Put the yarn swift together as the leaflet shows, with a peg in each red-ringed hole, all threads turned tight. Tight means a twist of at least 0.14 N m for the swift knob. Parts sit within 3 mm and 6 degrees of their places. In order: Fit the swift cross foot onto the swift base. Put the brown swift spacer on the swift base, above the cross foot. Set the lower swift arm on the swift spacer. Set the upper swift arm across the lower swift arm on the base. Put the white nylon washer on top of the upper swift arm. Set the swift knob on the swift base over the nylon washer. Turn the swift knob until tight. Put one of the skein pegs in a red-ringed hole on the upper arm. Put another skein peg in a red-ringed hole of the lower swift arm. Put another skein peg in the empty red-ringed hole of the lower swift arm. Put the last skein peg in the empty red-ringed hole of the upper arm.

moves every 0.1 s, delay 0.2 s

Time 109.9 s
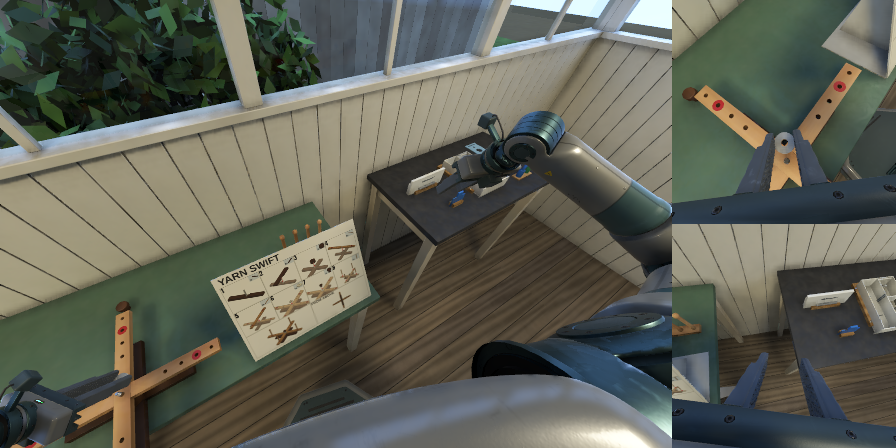C550 R581615379491587549598500518050e647586295 L365677272513587548596500474029e358590160 E484550

L502500499
hold
hold
hold
Le504506498
Le513519494
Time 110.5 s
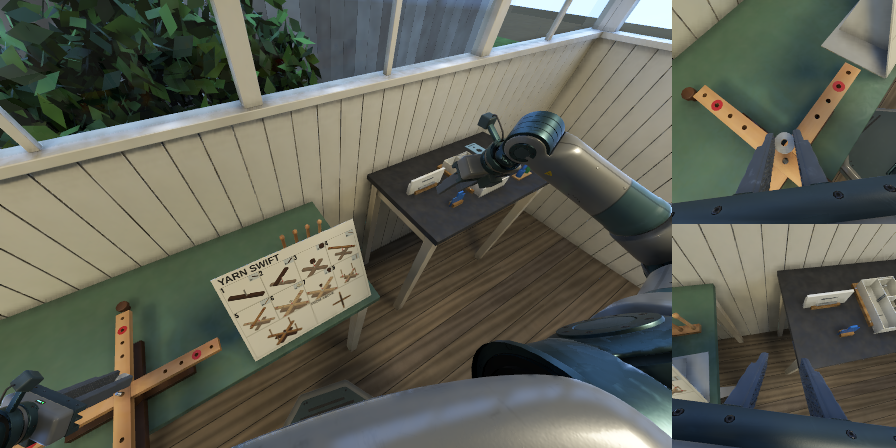C550 R581615379491587549598500518050e647586295 L365677272513587548596500474029e358590160 E484550

Le524534492
Le532544492
Le536548494
Le537549498
Le538549502
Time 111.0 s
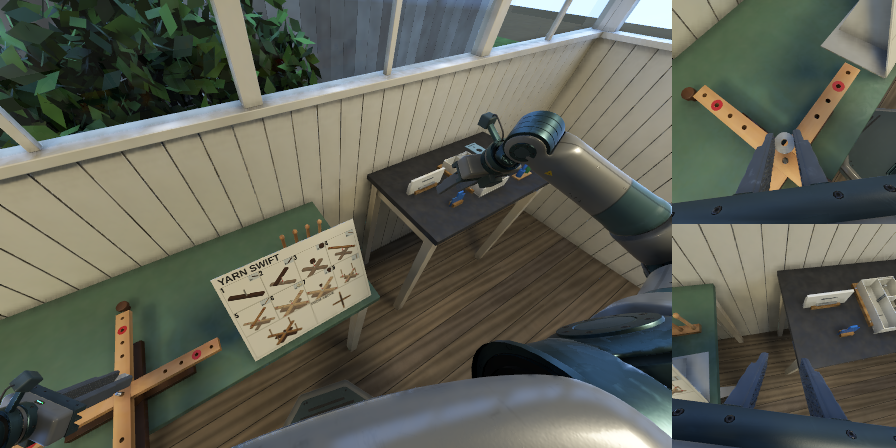C550 R581615379491587549598500518050e647586295 L365677272513587548596500474029e367602157 E484550

Le539549506
Le540548510
L500499500500499500500e540547514
Le540545518
Le539544522
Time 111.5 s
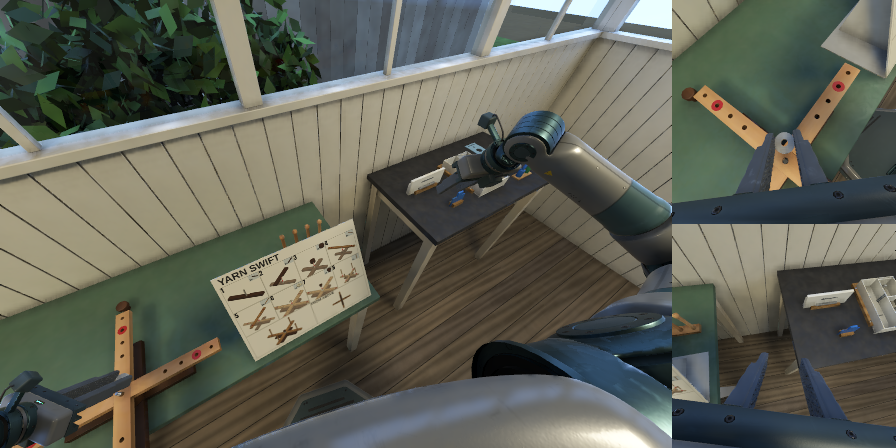C550 R581615380491587549598500518050e647586295 L365677272513587548596500474029e379618158 E484550

Le538542526
Le536539528
L501500499e526527522
Le514515513
hold
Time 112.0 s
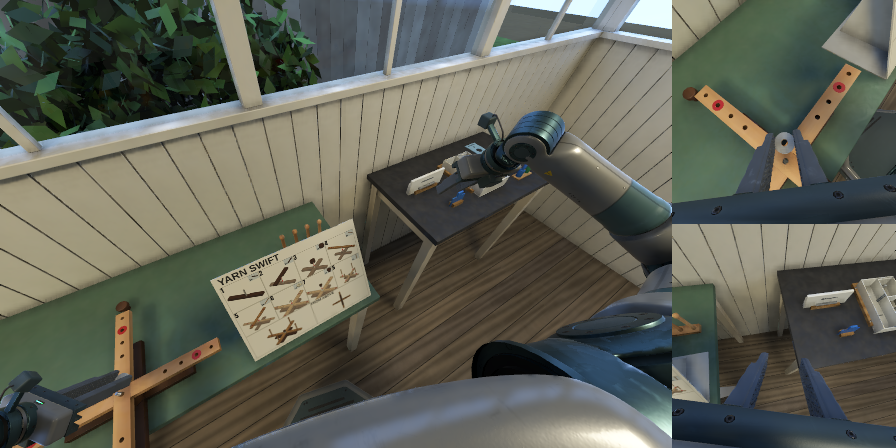C550 R581615380491587549598500518050e647586295 L365676272513587548597500474029e395636167 E484550

hold
hold
L496500492
L493501485
L491502481
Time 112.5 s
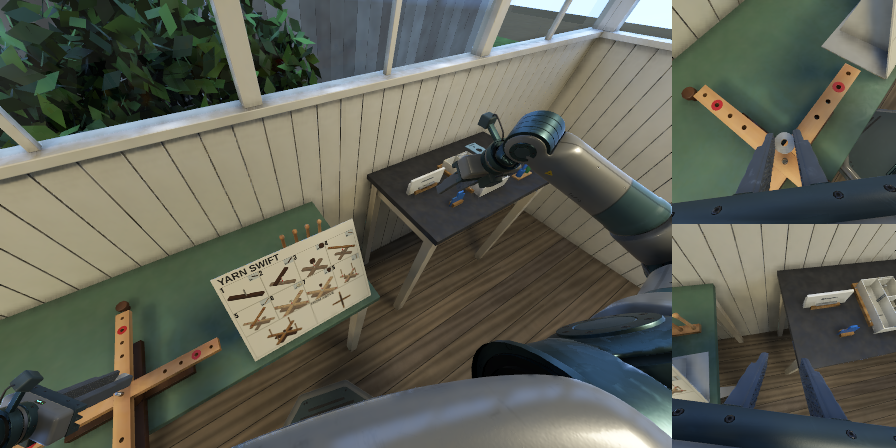C550 R581615379491587549598500518050e647586295 L365676272513587548597500474029e399640170 E484550

L491503481501500500500
L494505487
L497507493
L499510498500500500500
L500511499
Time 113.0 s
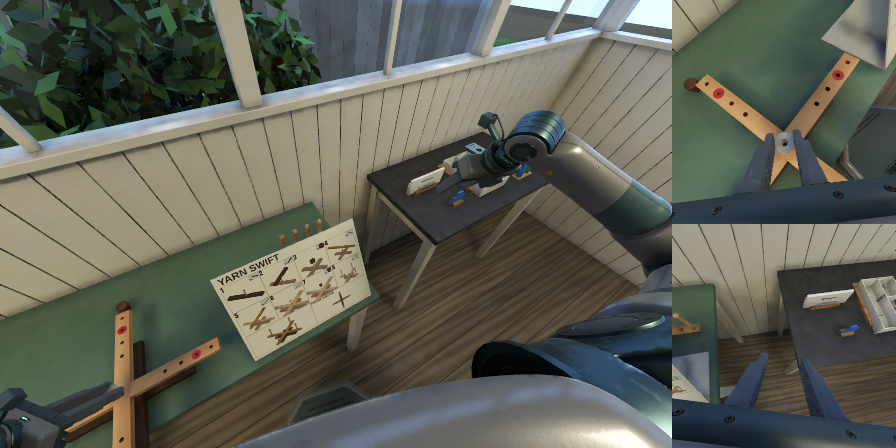C550 R581615380491587549598500518050e647586295 L362678266513586549597500474029e400637165 E484550

L500509499
hold
hold
hold
hold
